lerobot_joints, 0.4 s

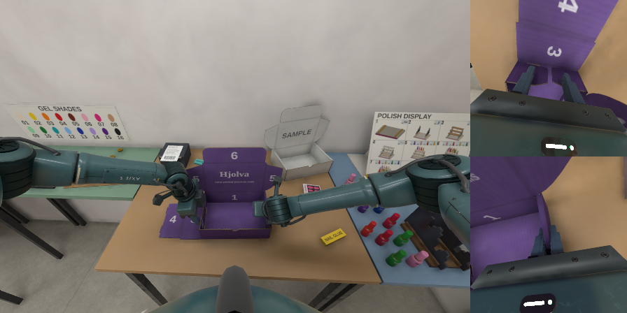R joints 77 27 -120 98 -150 58 -78, 499 -111 862, 57 1 -82, 1 -100 0, 9. L joints 85 31 -119 90 -95 47 -28, 473 125 875, 8 -17 -98, 100 2 8, 54. Torso joints 497. Base. Head 0 40. Camera 108 0 1435, 77 0 -64, 0 -100 0
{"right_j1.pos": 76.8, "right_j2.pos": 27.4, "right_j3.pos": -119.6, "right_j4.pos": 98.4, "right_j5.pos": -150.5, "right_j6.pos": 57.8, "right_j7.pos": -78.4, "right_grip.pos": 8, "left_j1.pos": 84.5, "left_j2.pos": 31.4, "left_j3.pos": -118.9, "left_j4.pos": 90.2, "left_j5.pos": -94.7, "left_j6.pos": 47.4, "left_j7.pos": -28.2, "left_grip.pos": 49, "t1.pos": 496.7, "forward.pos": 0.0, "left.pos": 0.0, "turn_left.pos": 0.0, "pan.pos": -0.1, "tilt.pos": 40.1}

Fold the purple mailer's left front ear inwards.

{"right_j1.pos": 77.1, "right_j2.pos": 27.5, "right_j3.pos": -119.4, "right_j4.pos": 99.1, "right_j5.pos": -150.6, "right_j6.pos": 58.5, "right_j7.pos": -78.2, "right_grip.pos": 6, "left_j1.pos": 84.1, "left_j2.pos": 32.3, "left_j3.pos": -117.8, "left_j4.pos": 91.1, "left_j5.pos": -94.5, "left_j6.pos": 46.6, "left_j7.pos": -28.5, "left_grip.pos": 60, "t1.pos": 493.8, "forward.pos": 0.1, "left.pos": 0.2, "turn_left.pos": 0.0, "pan.pos": -0.1, "tilt.pos": 40.1}
